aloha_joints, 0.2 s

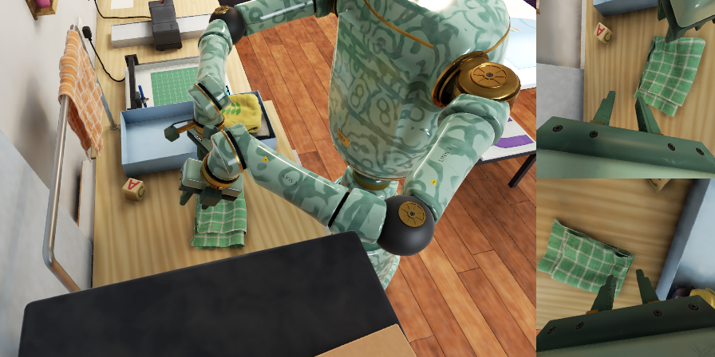R joints 83 14 -84 83 106 -108 87, 514 -33 78, 13 1 -99, 26 -97 3, 36. L joints 83 33 -76 91 97 -82 -30, 580 100 142, 36 -32 -88, -85 28 -45, 36. Torso joints 392. Base. Camera 649 605 795, -27 -58 -76, -91 41 1
[1.443, 0.579, -1.328, 1.590, 1.685, -1.436, -0.526, 0.33, 1.441, 0.250, -1.461, 1.454, 1.843, -1.879, 1.524, 0.33, 0.392, 0.000, 0.000, 0.000]

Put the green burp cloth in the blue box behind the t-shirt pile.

[1.450, 0.609, -1.321, 1.645, 1.670, -1.432, -0.493, 0.34, 1.430, 0.265, -1.470, 1.483, 1.832, -1.840, 1.665, 0.33, 0.391, 0.000, 0.000, 0.000]
